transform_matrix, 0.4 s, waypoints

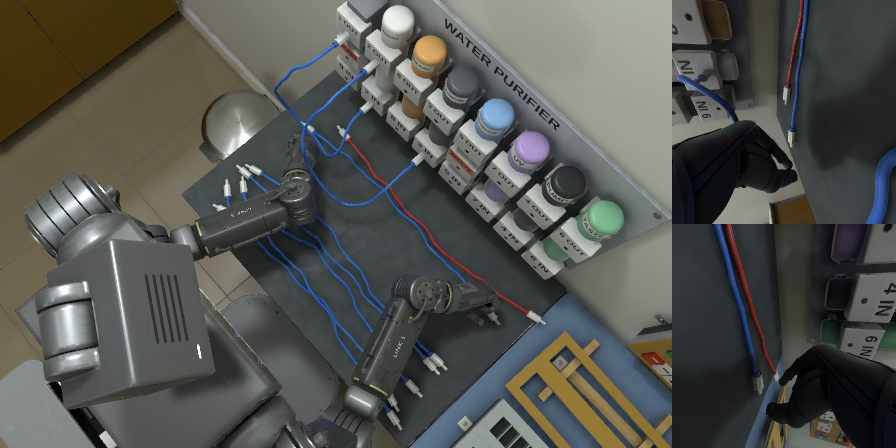R 505 -278 48, 2 -74 -67, 100 -4 8, 14, tips 13 21 104, 13 58 105, 5 37 62, -9 34 55, -18 33 50. L 447 259 41, -5 74 -67, -99 -10 -5, 0, tips 13 -32 105, 14 -47 105, 5 -37 62, -8 -34 56, -18 -33 50. Base. Camera 183 -177 1286, 17 19 -97, 74 -67 0
right matrix: 0.090 0.996 0.023 0.505 0.668 -0.043 -0.743 -0.278 -0.738 0.082 -0.669 0.048; gripper: 0.014; thumb: 0.013 0.021 0.104; index: 0.013 0.058 0.105; middle: 0.005 0.037 0.062; ring: -0.009 0.034 0.055; little: -0.018 0.033 0.050
left matrix: 0.105 -0.993 -0.045 0.447 -0.660 -0.103 0.744 0.259 -0.744 -0.048 -0.666 0.041; gripper: 0.000; thumb: 0.013 -0.032 0.105; index: 0.014 -0.047 0.105; middle: 0.005 -0.037 0.062; ring: -0.008 -0.034 0.056; little: -0.018 -0.033 0.050
base: 0.000 0.000 0.000

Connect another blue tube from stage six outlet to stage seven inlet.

right matrix: 0.056 0.997 -0.057 0.520 0.667 -0.080 -0.741 -0.277 -0.743 0.004 -0.669 0.036; index: 0.013 0.057 0.105; ring: -0.009 0.034 0.054; little: -0.018 0.032 0.050
left matrix: 0.099 -0.990 -0.099 0.515 -0.662 -0.140 0.736 0.267 -0.743 -0.007 -0.670 0.036; index: 0.013 -0.047 0.106; middle: 0.005 -0.037 0.063; ring: -0.008 -0.034 0.055
